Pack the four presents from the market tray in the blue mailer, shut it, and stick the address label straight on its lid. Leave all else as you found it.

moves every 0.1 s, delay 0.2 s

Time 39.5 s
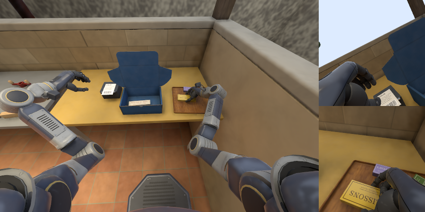C550 R552642386447585505510500599033t515514625i515580625m506545563r490542557l478541551e549622289 L408589359530580553491557418027t515474625i521433626m504432625r488432622l472430609e428622281 E498550

R500493499
R496486499
R491479497
R481473495500499500500
R472470493
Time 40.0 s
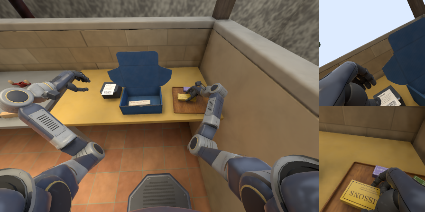C550 R551637386447585506510500599033t515514625i515580625m506545563r490542556l478542551e548621290 L408589359530580553491557418027t515474625i521433626m504432625r488432622l472430609e428622281 E498550

R464469492500498500500e484496502
R458470491500498500500
R456473491500498500500
R455476491500498500500
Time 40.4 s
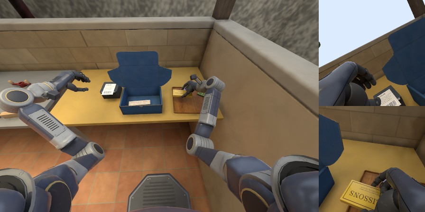C550 R537625384447585505508500600033t515514625i515580625m506545563r490542556l478542551e542620291 L408589359530580553491557418027t515474625i521433626m504432625r488432622l472430609e428622281 E498550

R454480491500497500500
R452485491500496500500
R451492492500496500500
R450497493500496500500
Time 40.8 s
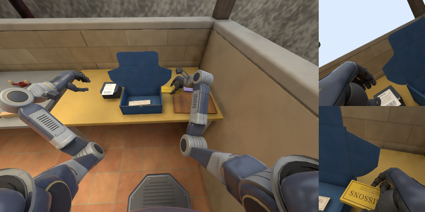C550 R516615380448585503505500600033t515514625i515580625m506545563r490542556l478542551e535619291 L408589359530580553491557418027t515474625i521433626m504432625r488432622l472430609e428622281 E498550

R450503494500497500500
R451509495500497500500
R453516495500497500500
R455520495
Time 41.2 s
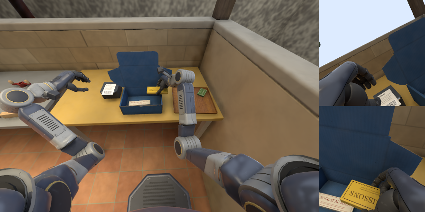C550 R493615378448585499499500600033t515514625i515580625m506545563r490542556l478542551e529618289 L409589359530580553491557418027t515474625i521433626m504432625r488432622l472430609e428622281 E498550

R459524495500499500500
R465526496
R475526497501499500500
R485525497
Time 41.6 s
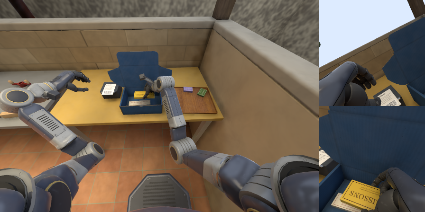C550 R474625376449586497496501600033t515514625i515580625m506545563r490542556l478542551e525618285 L409589359530580553492557418027t515474625i521433626m504432625r488432622l472430609e428622281 E498550

R494521498
R500515499
R501508499
R501504499
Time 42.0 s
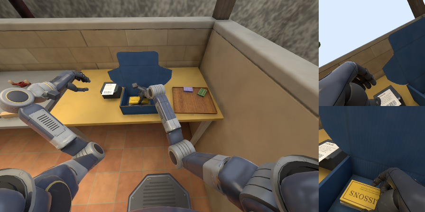C550 R467636375449586498496500600033t515514625i515580625m506545563r490542556l478542551e525620283 L409589359530580553491557418027t515474625i521433626m504432625r488432622l472430609e428622281 E498550

hold
hold
hold
hold
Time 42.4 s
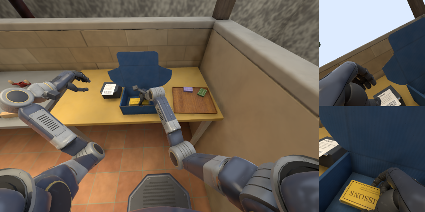C550 R467638375449586498496500600033t515514625i515580625m506545563r490542556l478542551e526621282 L409589359530580553491557418027t515474625i521433626m504432625r488432622l472430609e428622281 E498550

Rt502512499i501489499r500501500
Rt500504500i500496500r500501500
Rt500499500i500501500r500499500
Rt500498500i500502500r500499500
Rt500497500i500503500
Rt500496500i500504500
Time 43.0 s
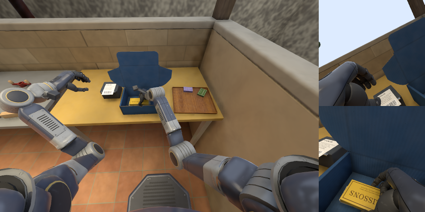C550 R467638375449586498496500600036t515512625i515582626m506545563r490542556l478542551e526621282 L409589359530580553491557418027t515474625i521433626m504432625r488432622l472430609e428622281 E498550

Rt500489500i500511500m500499505r500499504l501498502
Rt500482500i500516500m500498507r500499503l501498505
Ri500514499m500499507r500499507l500499504
Rm500500506l500501504
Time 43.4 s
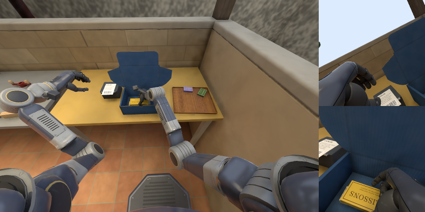C550 R467638375449586498496500600054t515500625i515594626m506543567r490541559l479540553e526621282 L409589360530580553491557418027t515474625i521433626m504432625r488432622l472430609e428622281 E498550

Rr500500504l500499504
Rm500500503r500500502l501499504
Rr500500502
R501498499
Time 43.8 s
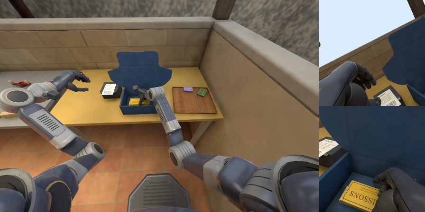C550 R467638375449586498496500600062t515493624i515597626m506543574r490540565l479539559e526621282 L409589360530580553491557418027t515474625i521433626m504432625r488432622l472430609e428622281 E498550

R501495499
R502489499
R504483499
R511477500500502499500
R520474500500503499500
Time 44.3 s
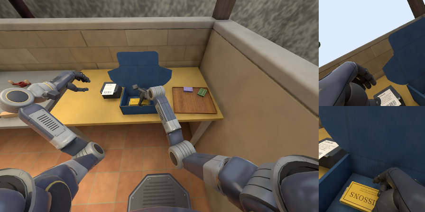C550 R468635375449586498496500600062t515493624i515597626m506543574r490541566l479539559e525620283 L409589360530580553491557418027t515474625i521433626m504432625r488432622l472430609e428622281 E498550

R532474500499505498500i500504499
R542477501499506497500e503499504
R546479501499507497500
R548481500499507497500
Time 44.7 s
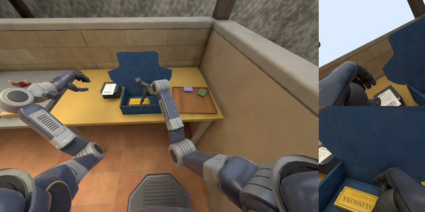C550 R479624376451587501502501600063t515493624i515599626m506543574r490541566l479539559e526619285 L409589360530580553491557418027t515474625i521433626m504432625r488432622l472430609e428622281 E498550

R549482501499507497500
R550485502499507497500
R550491505499507497500
R550497507499507497500
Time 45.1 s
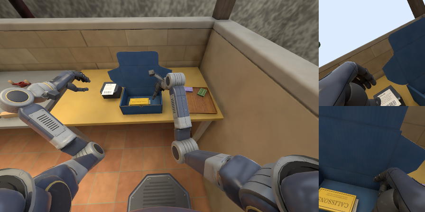C550 R500616377455589505513501599064t515493624i515601625m506543574r490541566l479539559e530619288 L409589360530580553491557418027t515474625i521433626m504432625r488432622l472430609e428622281 E498550

R550502509499507497500
R550506510499507497500
R550508511499507497500
R549508511500508497500
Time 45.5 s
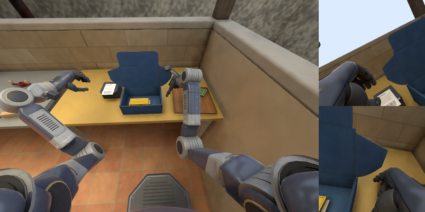C550 R522616380460591508524502597064t515493624i515601625m506543574r490541566l479539559e536618291 L408589360530580553491557418027t515474625i521433626m504432625r488432622l472430609e428622281 E498550

R549508511500508497500
R549508512499507497500
R549508515499507497500
R549509516499508496500
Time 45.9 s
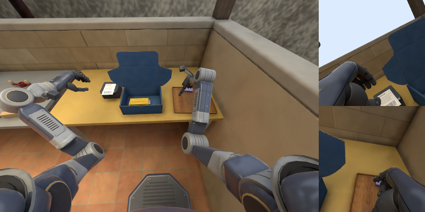C550 R545620386465593511535502594064t515493624i515601625m506543574r490541566l479539559e542617294 L408589359530580553491557418027t515474625i521433626m504432625r488432622l472430609e428622281 E498550

R548508516500508496500
R547508517500508497500
R546508517500508497500
R544509516500507497500
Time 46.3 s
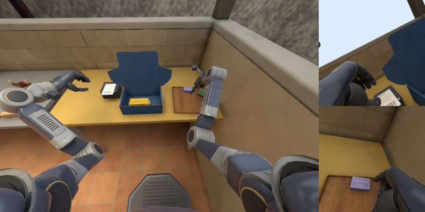C550 R567624393471595513546502589064t515493624i515601625m506543574r490541566l479539559e549613300 L408589359530580553491557418027t515474625i521433626m504432625r488432622l472430609e428622281 E498550

R536510514500506497500
R527509510500505498500
R516507506
R507506502500501499500
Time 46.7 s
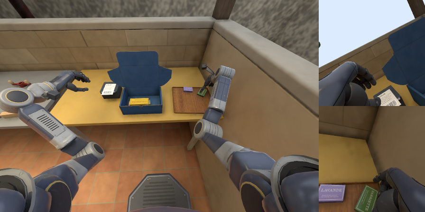C550 R584628400476596515555501584064t515493624i515601625m506543574r490541566l479539559e556609304 L408589359530580553491557418027t515474625i521433626m504432625r488432622l472430609e428622281 E498550

hold
R500500499
hold
hold
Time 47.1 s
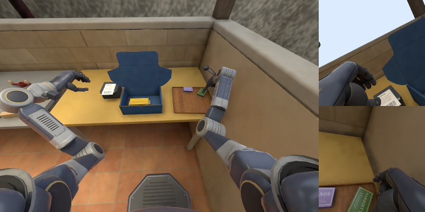C550 R588630401477596515556501583064t515493624i515601625m506543574r490541566l479539559e557608304 L408589359530580553491557418027t515474625i521433626m504432625r488432622l472430609e428622281 E498550

R494509500t500501500i500499500
R490518502501501500500t500506501i500495501m500500499r500500499l500500499
R493520501t500503500i500498500m500501500r500500501l500500501
R498517499t500503501i500497501r500500501l501500500
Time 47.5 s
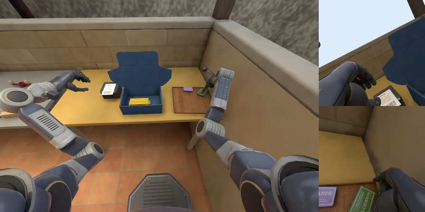C550 R585635402477596516556500583061t515495625i515599626m506543574r490541565l479539559e555610303 L408589359530580553491557418027t515474625i521433626m504432625r488432622l472430609e428622281 E498550

R500513499t500507501i500492501m500500498r500500499l500500499
R500509499t500501500i500498500m500499500r500499500l501500500
R501505499t500505500i500495500m500500499r500500499l500500499
R500504499t500509501i501491501m500500497r500500497l500500497
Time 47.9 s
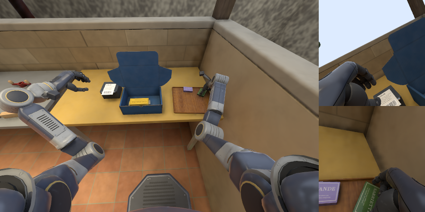C550 R585641402477596516557500582053t515500626i515593627m506543573r490540565l479539559e555612301 L408589359530580553491557418027t515474625i521433626m504432625r488432622l472430609e428622281 E498550

Rt500512501i501489501m500500497l501500497
Rt500510501i500492501m500500497r500500497
Rt500508500m500500497r500500497l501501498
Rt500507500i500494500m500500497l500500498
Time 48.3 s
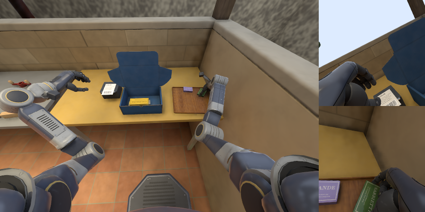C550 R585642402477596516557500582051t515501626i515592627m506544569r490540562l479539556e555612301 L408589359530580553491557418027t515474625i521433626m504432625r488432622l472430609e428622281 E498550

Rt500508501i500492501m500500497r500500497l500500498
Rt500510501i500490501m500500497r500501497l500500498
Rt500511501m500500497l500501498
Ri501489500r500501498l500501498
Rm500501498
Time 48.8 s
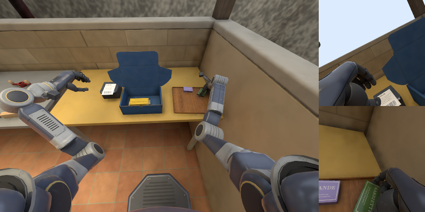C550 R585642402477596516557500582051t515502626i515592627m506544565r490541558l479540553e555612301 L408589359530580553491557418027t515474625i521433626m504432625r488432622l472430609e428622281 E498550

Rr500501499l500501499
Rt500512500m500501499
hold
R501497499i500488501r499501499l500501499
R500493498
R496486497t501513500i501487500
R489482495500499500500
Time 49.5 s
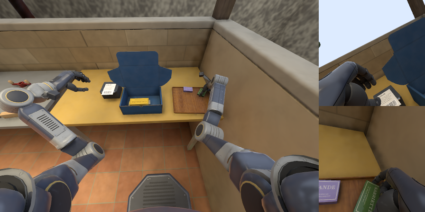C550 R585641402477596516557500582051t515502625i515592626m506545563r490542556l478542551e555612301 L408589359530580553491557418027t515474625i521433626m504432625r488432622l472430609e428622281 E498550

R479480491500497500500
R469481486500496500500e483505495
R460483483500496500500
R454486481500495500500
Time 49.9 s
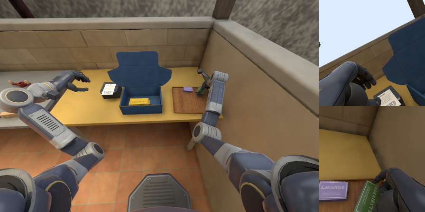C550 R576633398477596515554500584051t515502625i515591626m506545563r490543556l478542551e550613299 L408589359530580553491557418027t515474625i521433626m504432625r488432622l472430609e428622281 E498550

R452488480499494500500
R452488480499494500500
R452488481500494500500
R452488481500493501500
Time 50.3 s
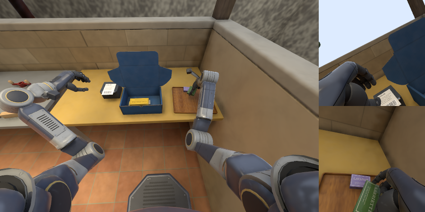C550 R555627390476596513547499588051t515502625i515591626m506545563r490543556l478542551e543618294 L408589359530580553491557418027t515474625i521433626m504432625r488432622l472430609e428622281 E498550

R452487483499492501500
R451488485499491500500
R450488487500489500500
R451488487500489500500
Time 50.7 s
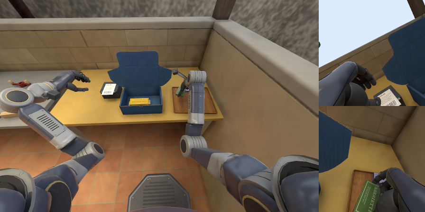C550 R532622383475596510536500593051t515502625i515591626m506545563r490543556l478542551e536619290 L408589359530580553491557418027t515474625i521433626m504432625r488432622l472430609e428622281 E498550

R451489488500489500500
R450491489500489501500
R449494491500490501500
R450498492500491500500
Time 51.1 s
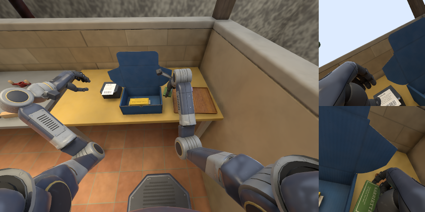C550 R510617378473596506520499598051t515502625i516591626m506545563r490543556l478542551e531618290 L409589360530580553491557418027t515474625i521433626m504432625r488432622l472430609e428622281 E498550

R450503495500492500500
R449507497500493501500
R449509497500494501500
R450509497500494500500
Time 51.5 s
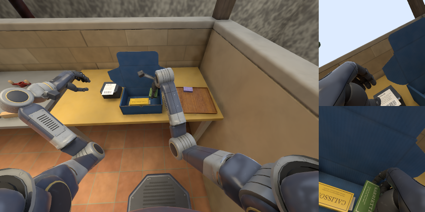C550 R487619376473596502507500600051t515502625i516591626m506545563r490543556l478542551e524615290 L409589360530580553492557418027t515474625i521433626m504432625r488432622l472430609e428622281 E498550

R454511497500494500500
R460513498500495501500
R471517498501496501500
R482520498501497501500
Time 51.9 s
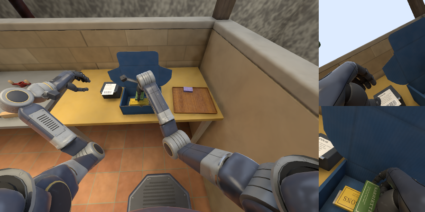C550 R466624375473596499498501600051t515502625i516591626m506545563r490543556l478542551e518610290 L409589359530580553492557418027t515474625i521433626m504432625r488432622l472430609e428622281 E498550

R492519499
R499515500t502513501i500488501r500501500
R502509499
R502504499
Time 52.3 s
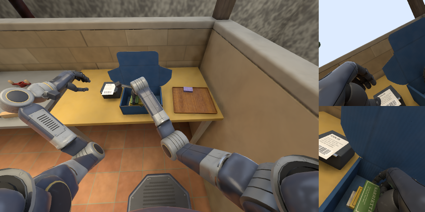C550 R460632375473596499496500600051t516502625i515591626m506545563r490543556l478542550e518611289 L409589359530580553491557418027t515474625i521433626m504432625r488432622l472430609e428622281 E498550

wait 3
R501499499
Rt499509501i500490501
Rt500503500i500497500
Rt500499500i500501500
Rt500498500i500502500
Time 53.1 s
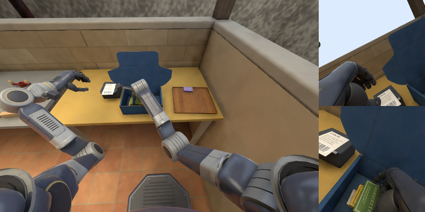C550 R460634375472596499496500600052t517502625i515592626m506545563r490543556l478542550e518612288 L409589359530580553491557418027t515474625i521433626m504432625r488432622l472430609e428622281 E498550

Rt500497500i500503500
Rt500497500i500503500
Ri500503500m500499502r500499502l500499501
Rt499497500i500503500m500499506r500498503l500499503
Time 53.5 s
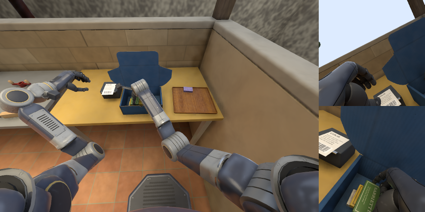C550 R460634375472596499496500600056t516499625i515595626m506545563r490543556l478542550e518612288 L409589359530580553491557418027t515474625i521433626m504432625r488432622l472430609e428622281 E498550

Rm500498507r500498507l501498506
Rt499498500m500499507r500500504l501499504
Rm500500505r500500503
R501498499r500500502l500500502
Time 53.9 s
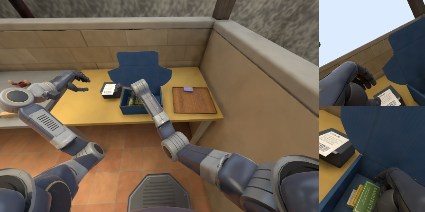C550 R460634375472596499496500600061t516495625i515599626m506543569r490541561l478540555e518612288 L409589359530580553491557418027t515474625i521433626m504432625r488432622l472430609e428622281 E498550

R501495499m500501502
R502489499r500500502
R504483499r500500502l500500502
R511479499
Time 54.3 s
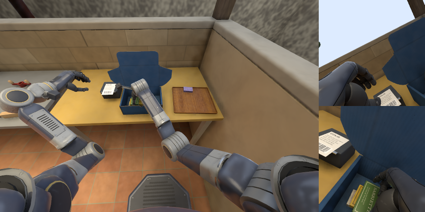C550 R460632375472596499496500600062t515494625i515599626m506543574r490541564l478540557e518611289 L409589359530580553491557418027t515474625i521433626m504432625r488432622l472430609e428622281 E498550

R520478498500501501500r500499501
R533480497500502502500r500499501l501499501
R543484496500501503500
R549487496500501503500
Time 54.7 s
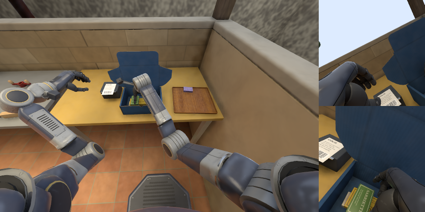C550 R467623375471596500497500600062t515495625i515599626m506544574r490541566l478540559e520612289 L409589359530580553492557418027t515474625i521433626m504432625r488432622l472430609e428622281 E498550

R551489497500502503500
R551491498499502503500e513508499
R552494500499501503500
R551498504500502504500
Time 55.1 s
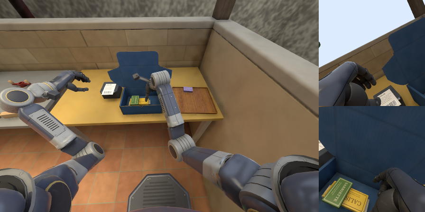C550 R488618374467594501500499600062t515495625i515599626m506544574r490540566l479539560e527618288 L409589360530580553491557418027t515474625i521433626m504432625r488432622l472430609e428622281 E498550

R552501508500502504500
R551504510500502504500
R550506512500503504500
R549507516500503504500
